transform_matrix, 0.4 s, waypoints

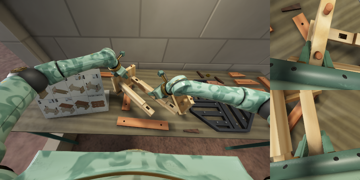R 461 -96 149, 42 42 -80, 71 -71 0, 30. L 575 82 173, 32 -32 -89, -70 -71 0, 22. Base. Camera 120 2 616, 61 2 -80, 3 -100 0
right matrix: 0.567 0.708 0.422 0.461 0.567 -0.707 0.423 -0.096 0.597 -0.001 -0.802 0.149; gripper: 0.030
left matrix: 0.636 -0.704 0.317 0.575 -0.629 -0.710 -0.316 0.082 0.447 0.002 -0.894 0.173; gripper: 0.022
base: 0.000 0.000 0.000

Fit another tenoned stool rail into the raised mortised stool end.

right matrix: 0.558 0.707 0.433 0.488 0.568 -0.707 0.422 -0.070 0.605 0.010 -0.796 0.151; gripper: 0.000
left matrix: 0.640 -0.704 0.309 0.574 -0.627 -0.710 -0.320 0.082 0.445 0.011 -0.895 0.176; gripper: 0.012
